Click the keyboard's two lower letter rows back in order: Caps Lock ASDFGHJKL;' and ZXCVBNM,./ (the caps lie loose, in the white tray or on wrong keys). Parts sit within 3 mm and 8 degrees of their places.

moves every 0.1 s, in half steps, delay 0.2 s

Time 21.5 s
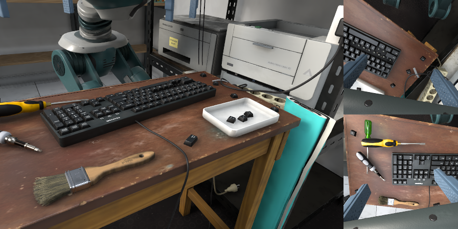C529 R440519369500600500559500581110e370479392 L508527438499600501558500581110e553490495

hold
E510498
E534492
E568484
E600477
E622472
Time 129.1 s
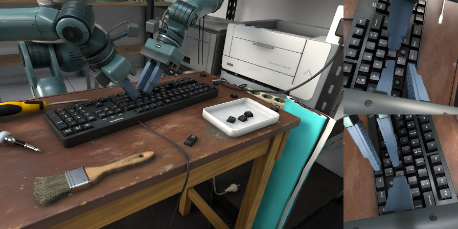C529 R481567387545582537564500423000e382526369 L484568397457582464435500576022e536511486

L502506499501500502497
hold
hold
hold
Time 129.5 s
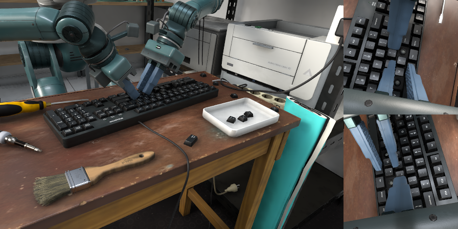C529 R481567387545582537564500423000e382526369 L484568397456582464435499576020e536511486

L502504499
L502502499
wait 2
L502502499500500500496
hold
L502504499502500499496
hold
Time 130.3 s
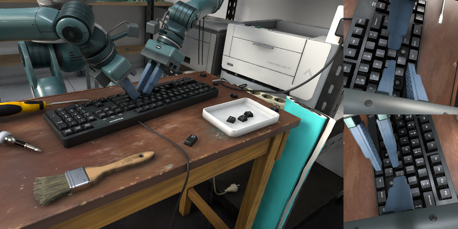C529 R481567387545582537564500423000e382526369 L484568398456582464435499576016e537511486

L502504499500500500496
hold
hold
hold
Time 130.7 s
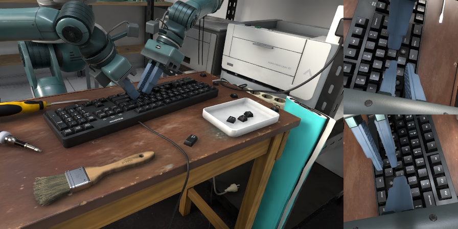C529 R481567387545582537564500423000e382526369 L484568398457582464435500576015e536511486

L502500499499500498490
L502498499496500495500
L502498499493500495500
L502496499492500494500
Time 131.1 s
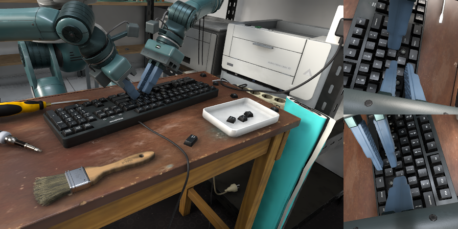C529 R481567387545581537564500423000e382526369 L484568398459583462435503576014e537511486

L502494499493500495500
L502494499495500497500
hold
hold
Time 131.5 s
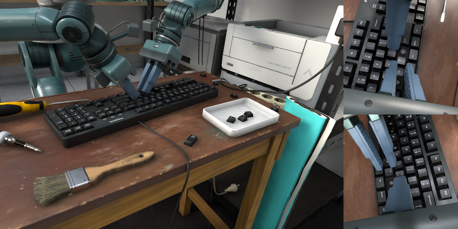C529 R481567387545581537564500423000e382526369 L484567398461582459435507576014e537511487

L500494500499500498500
R499532498 L498492501
L498492501496500498500
L498498504
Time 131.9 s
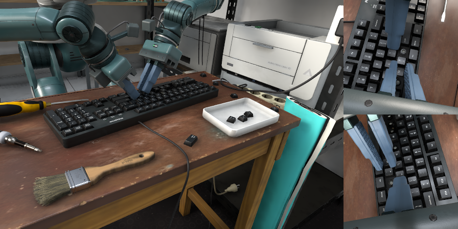C529 R481567387544582537564500423000e382526369 L484567398462582458435509576014e537510488

hold
hold
R499520498 L502504496501502502506
R499512498 L503502495
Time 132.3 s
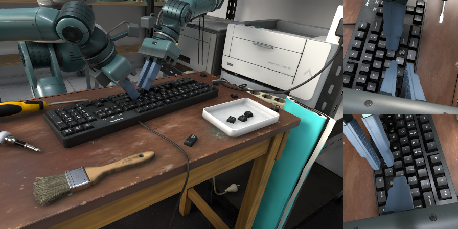C529 R481567387544582537564500423000e382526369 L484566398463582457435511576014e538510488

R499510498 L503496495
L503488500
L508482506504500502500
L516480510508500506500
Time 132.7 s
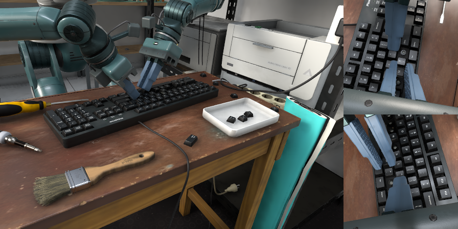C529 R481567387544582537564500423000e383526369 L484565398462582457436510576014e538510488

L519490510511500509500
L518504511511500509500
L511510507
hold
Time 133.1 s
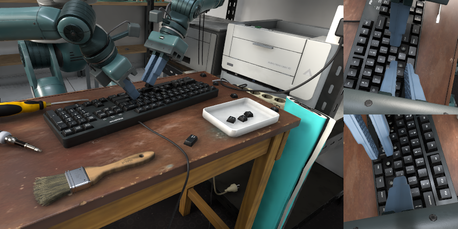C529 R481567387544582537564500423000e383526369 L488563400457582463435500576014e539508490

R499510498
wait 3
L500500500
L498500501
hold
hold
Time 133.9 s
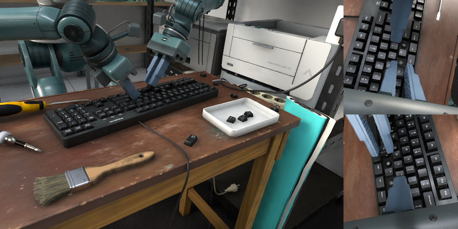C529 R481567387543582537564500423000e383526369 L488563400457582463436500576014e539509490

hold
L500506500
L500514500
L500518500500502500500
L500518500
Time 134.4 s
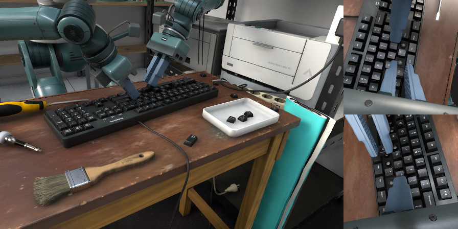C529 R481567387544582537564500423000e383526369 L488564401457582463435500576014e539509490

L500514500
L500508500501500502510
L500504500501500502504
hold
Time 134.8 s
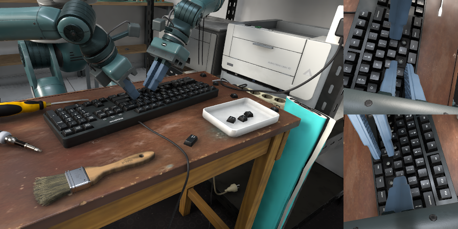C529 R481567387543582537564500423000e383526369 L488567401457582463436501577014e538510490

hold
hold
L500498497
L500494497
L499490498
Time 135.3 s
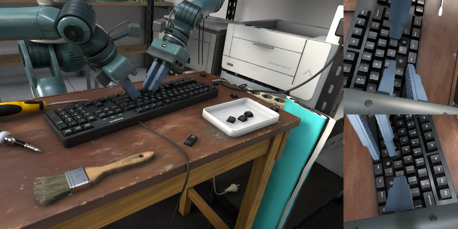C529 R481567387543582537564500423000e383526369 L488567401456582464436500577018e538510490

L500490500
hold
hold
hold
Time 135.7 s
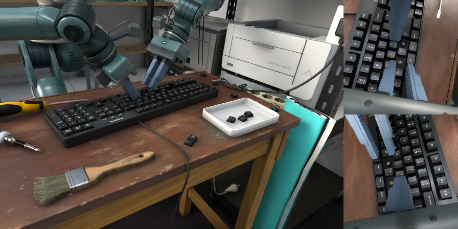C529 R481567387544582537564500423000e383526369 L488565401456582464436500577018e538510490

L500502500502500499482
L498504501
L497506500500500500500
L499508498
L502510499
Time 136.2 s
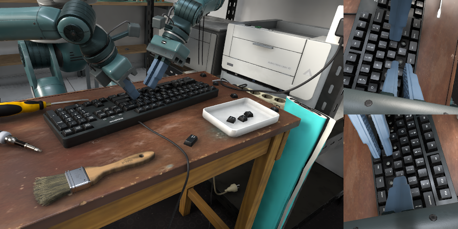C529 R481567387544582537564500423000e383526369 L487566401457583464436500577000e538510490

L500514500
L500530500
L500546500
L501548502
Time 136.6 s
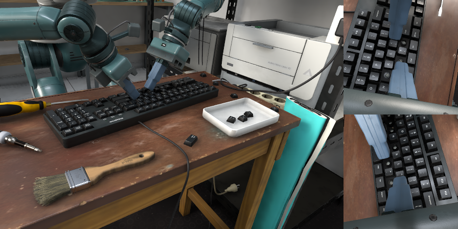C529 R481567387544582537564500423000e383526369 L487567401456582463436500577000e538511490

L501548502
hold
hold
R499498498 L501532502
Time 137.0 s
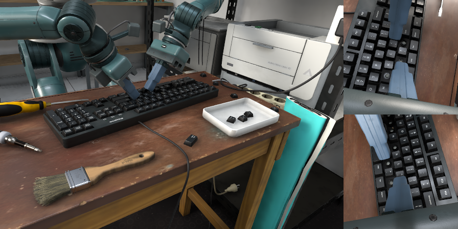C529 R481567387544582536564500423000e383526369 L487568401456581462436501577000e538511491

R500488500 L501514502
R506478508 L501500502
R515476521 L501486502503500497522
R527486538 L512476511
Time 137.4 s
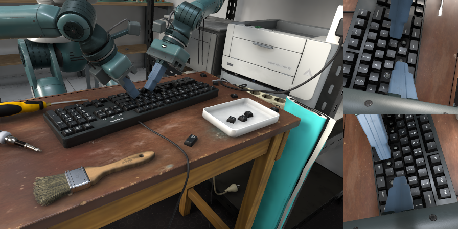C529 R482564388543583536564501423000e383525369 L487567401456582464436499577000e538511490

R534496550 L525472520
R536502551 L541482533500498500500e516478544
R529508544 L549490539
R519514528 L540504532501498502500
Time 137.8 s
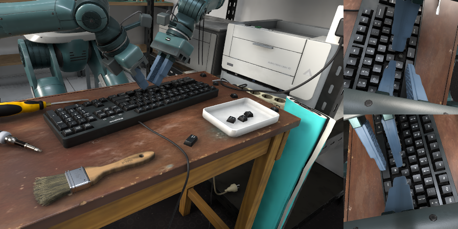C529 R489563398543583536564501423000e391526370 L494562406457583464435500576022e540507495

R511520517 L524514519
R505522506 L511512509
R501524502
R499526498 L500502500
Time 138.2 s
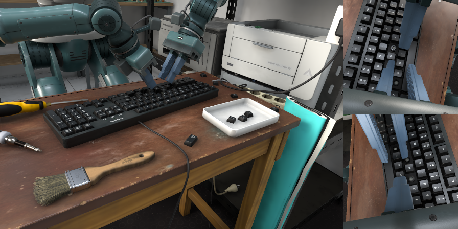C529 R491567401543583536564501423000e394528372 L498564410456583464435499576022e541507501

R499530498
R499532498
hold
hold
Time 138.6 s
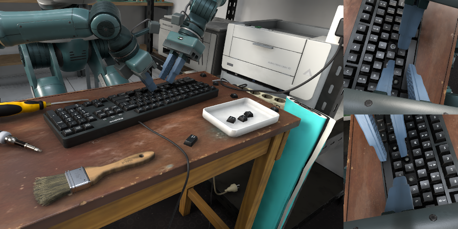C529 R491567401544582537564500423000e393528372 L498564410457583464435499576022e541507501

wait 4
L503502497
hold
hold
hold
L502512499
L502520499
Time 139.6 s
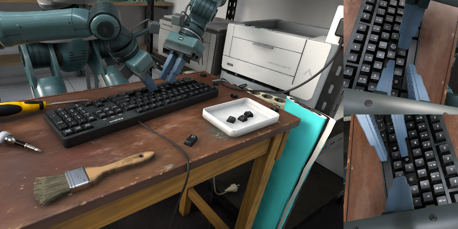C529 R491567401544582537564500423000e393529372 L498564410457583464435499576022e541507501

L503522500
L503518497
L502512499
L502506499
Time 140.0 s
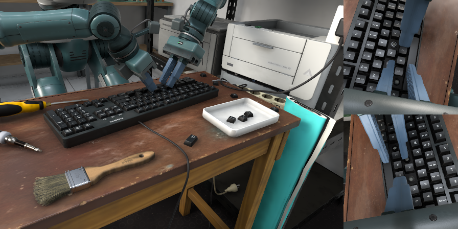C529 R491567401544582537564500423000e393529372 L499568410457583464435499576022e541509501

L502506499500500500497
hold
hold
hold
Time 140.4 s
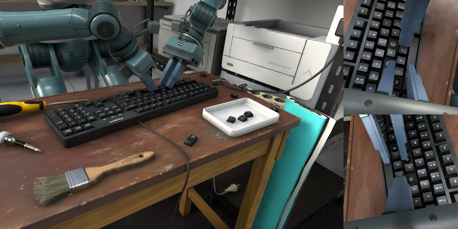C529 R491567401544582537564500423000e393529372 L498568410456582464435499576019e541509501

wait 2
L503504497
L503502497
hold
L503502497500500500496
hold
L502502499
L502502499500500500496
hold
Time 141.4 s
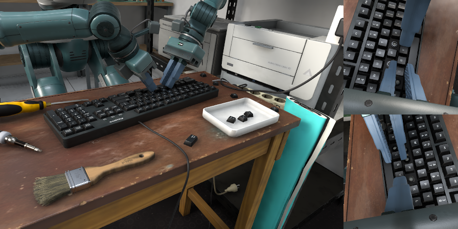C529 R491567401544582537564500423000e393529372 L499568410457583464435499576015e541509501

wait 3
L500500500497500497490
L500496500493500495500
L500494500492500494500
L502496499492500494500
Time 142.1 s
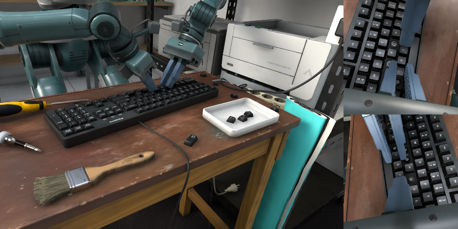C529 R491567401544582537564500423000e393529372 L499568410458583462435502576015e541508502

L502500499493500495500
L503502500495500497500
hold
L502502499
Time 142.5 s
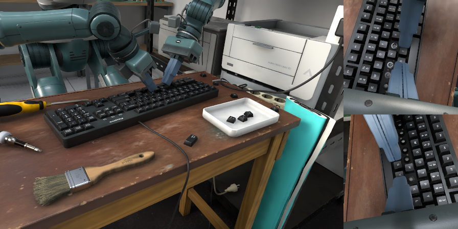C529 R491567401544582537564500423000e393529372 L499566410462582458435509576000e541508504

R502502499500500500500
hold
hold
hold
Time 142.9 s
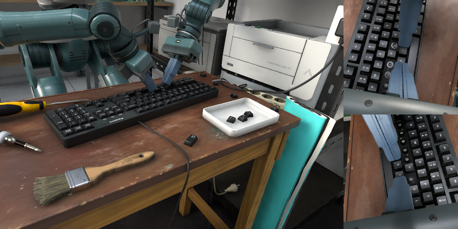C529 R492567401544581537564500423000e393529372 L499567410462582457435510576000e541508504

hold
hold
R500496500 L500500500
R500488500 L500496500500500500522
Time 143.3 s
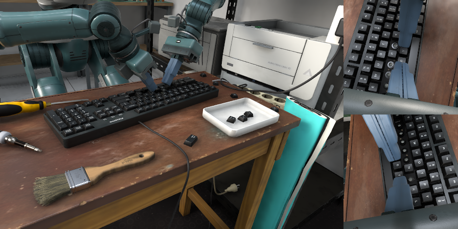C529 R492567401544582537564500423000e393529372 L499566410462582457435510576000e541508504

R498482501498500501500 L500488500503500503500
R497486500498502504500 L500484500507500505500
R497500500 L502492499512500508500
R498514501 L502502499513500510500
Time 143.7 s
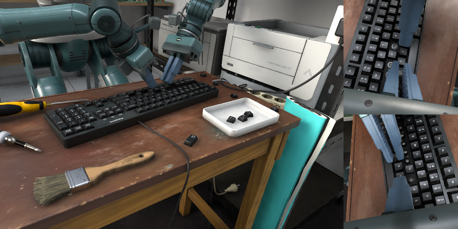C529 R491564401543583536564500423000e394527372 L499564410460582460435506576022e542507504

R500522500 L500506500508500506500
R500524500
R500526500
R500532500
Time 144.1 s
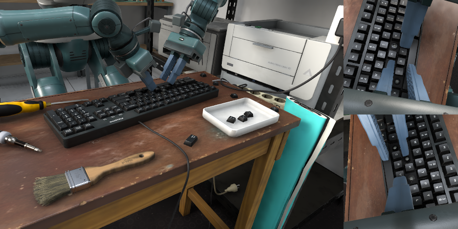C529 R491567401544582536564500423000e393528372 L499564410457583464435499576022e541507501

R498534501 L502502499
hold
hold
hold
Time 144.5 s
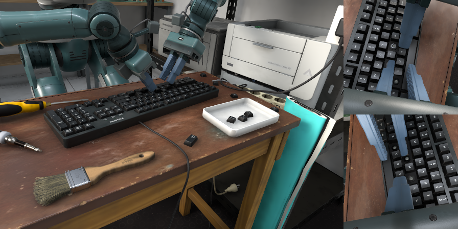C529 R491567401545582537564500423000e393528372 L499564410457583464435500576022e541507501

L502510499
L500520497
L500522497
L502518499
hold
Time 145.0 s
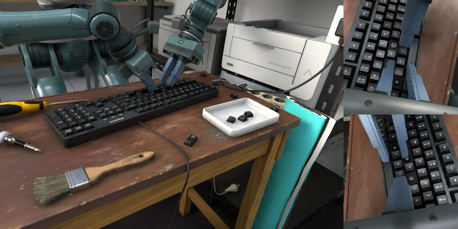C529 R491567401545582537564500423000e393529372 L499567410457583464435499576022e541508501

L502506499
L502506499501500502497
hold
hold
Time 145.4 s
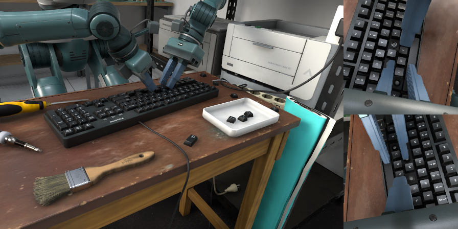C529 R491567401545582537564499423000e393529372 L499568410457582464435499576022e541509501

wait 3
L503504497
L503502497
hold
L503502497500500500496
hold
hold
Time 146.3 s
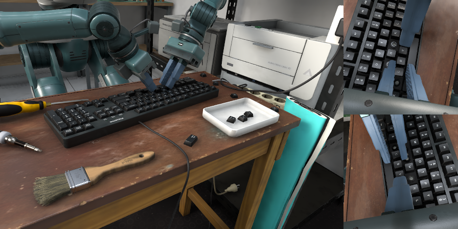C529 R491567401545582537564500423000e393529372 L499568410456582464435499576016e541509501

L502502499500500500496
hold
hold
hold
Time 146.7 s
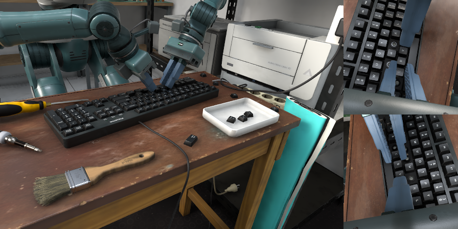C529 R491567401545582537564500423000e393529372 L499568410456582464435499576016e541509501

hold
L502500499497500497490
L502498499493500495500
L502498499491500492500
L503498500491500492500
L502498499493500495500
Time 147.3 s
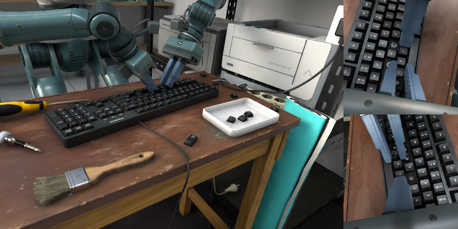C529 R491567401545582537564500423000e393529372 L499567410460582459435506576014e541508502

L500500500496500495493
L500500500497500497493
L502502499500500500493
hold
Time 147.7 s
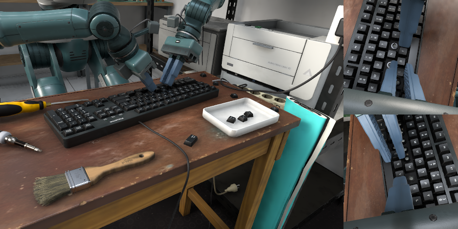C529 R491567401545582537564500423000e393529372 L498566410463582457435511576014e541508504

hold
hold
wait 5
R498522501 L500498500500500500506
R498512501 L501492502
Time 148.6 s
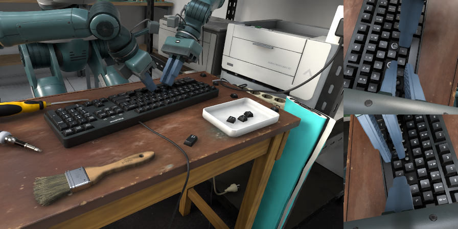C529 R491567401545582537564500423000e393529372 L499566410463582457435510576014e541508504

R498508501 L510482505504500505500
L513476510508500506500
L517488514511500509500
L517504514511500509500
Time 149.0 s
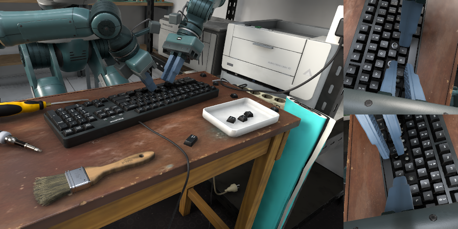C529 R491567401544582536564500423000e393528372 L500562411460583460435505576014e542506505

L512508508
hold
hold
hold
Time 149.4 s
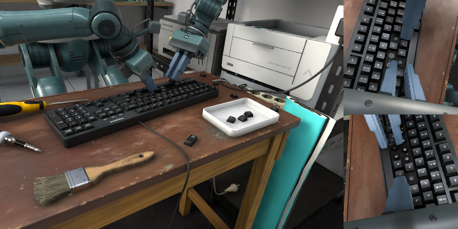C529 R491567401544582536564500423000e393528372 L502563413457583463435500576014e542506506

hold
hold
L497500500
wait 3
L502506499
L502512499500502500500
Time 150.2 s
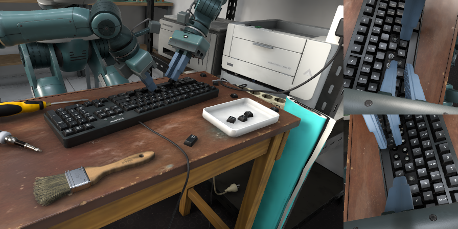C529 R491567401544582536564500423000e393528372 L502563413457583463435500576014e542506506

L502518499
L500518500
L500514500
L500510500500500500510
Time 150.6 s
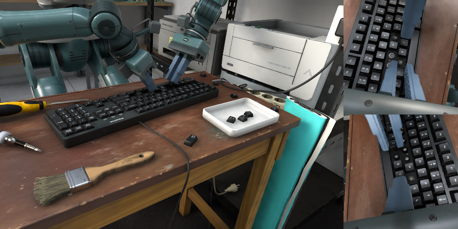C529 R491567401544582536564500423000e393528372 L502567413457583463436501577014e542508505

L500506500501500502504
hold
hold
L500500500
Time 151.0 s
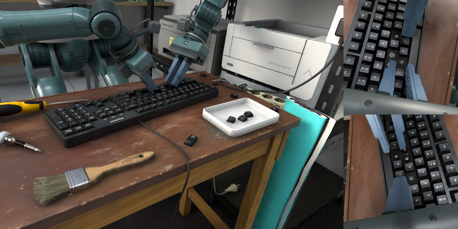C529 R491567401544582536564500423000e393528372 L502567413457582464436500577018e541508505

L500496500
L500492500
L500490500
L500490500
hold
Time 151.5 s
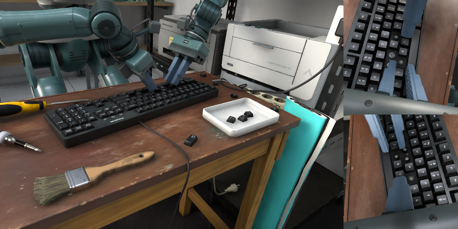C529 R491567401544582536564500423000e393528372 L502566413457582464436500577018e542508505

hold
L502500499
hold
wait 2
L498502501500500500482
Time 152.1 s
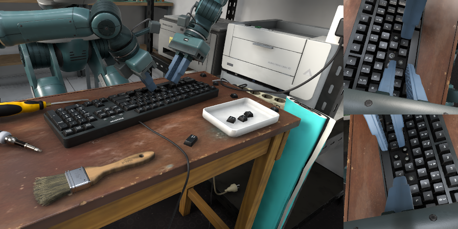C529 R491567401544582536564500423000e393528372 L502565413457582464436500577018e542507505

L497504503
L500506503
L500506500
L500510500
L500514500
